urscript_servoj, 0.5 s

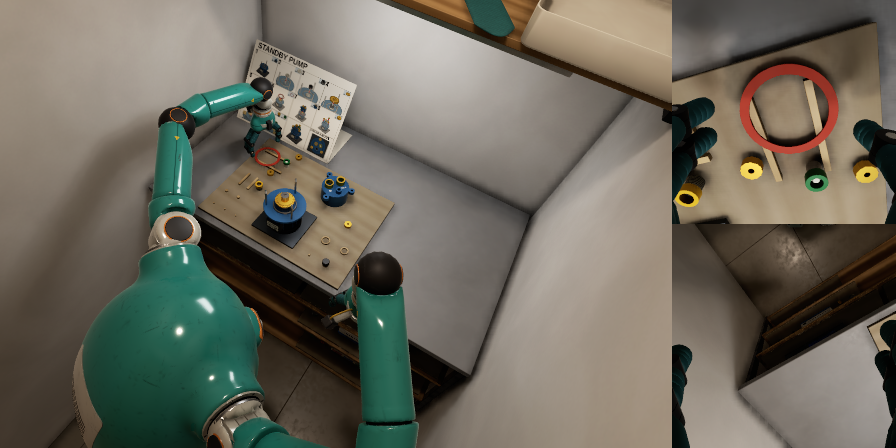R joints -5 140 77 104 -39 104 154, 325 -180 358, 0 0 -100, 0 100 0, 126, tips 0 -75 146, 12 74 147, -12 74 147. L joints 96 99 -84 65 -71 82 -2, 475 623 74, 0 -1 -100, 98 19 0, 97, tips 0 59 146, 12 -55 147, -12 -56 147. Torso joints 400. Base. Camera 72 -377 1145, 36 45 -82, 87 -49 11
servoj([-0.0918, 2.4485, 1.3364, 1.8137, -0.6750, 1.8145, 2.6899]) # right
rq_move(0) # right
set_thumb([0.000, -0.075, 0.146]) # right
set_index([0.012, 0.074, 0.147]) # right
set_middle([-0.012, 0.074, 0.147]) # right
servoj([1.6811, 1.7222, -1.4692, 1.1281, -1.2406, 1.4345, -0.0305]) # left
rq_move(58) # left
set_thumb([0.000, 0.059, 0.146]) # left
set_index([0.012, -0.055, 0.147]) # left
set_middle([-0.012, -0.056, 0.147]) # left
set_torso([0.400])
set_base([0.000, 0.000, 0.0000])

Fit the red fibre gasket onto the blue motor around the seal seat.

servoj([1.6293, 1.7489, -1.4392, 1.1365, -1.2301, 1.4126, -0.5056]) # left
rq_move(126) # left
set_thumb([0.000, 0.045, 0.145]) # left
set_index([0.012, -0.031, 0.132]) # left
set_middle([-0.012, -0.033, 0.134]) # left
set_base([0.000, 0.000, -0.0001])
